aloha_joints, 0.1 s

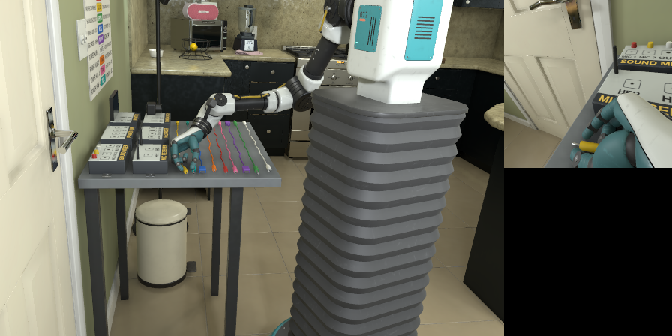R joints -5 33 95 74 -45 10, 448 -275 868, 10 73 -68, 99 -13 0, 7, tips 21 32 124, 16 64 126, 6 44 75, -10 40 66, -21 39 60. Torso joints 444. Base. Camera 844 941 1338, -42 -84 -34, -90 43 6
[-0.079, 0.576, 1.661, 1.283, -0.791, 0.168, 0.07, 0.021, 0.032, 0.124, 0.016, 0.064, 0.126, 0.006, 0.044, 0.075, -0.010, 0.040, 0.066, -0.021, 0.039, 0.060, 0.444, 0.000, 0.000, 0.000]

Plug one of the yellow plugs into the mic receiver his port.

[-0.081, 0.568, 1.645, 1.288, -0.787, 0.144, 0.11, 0.013, 0.028, 0.124, 0.016, 0.064, 0.126, 0.006, 0.044, 0.075, -0.010, 0.040, 0.066, -0.021, 0.039, 0.060, 0.444, 0.000, 0.000, 0.000]
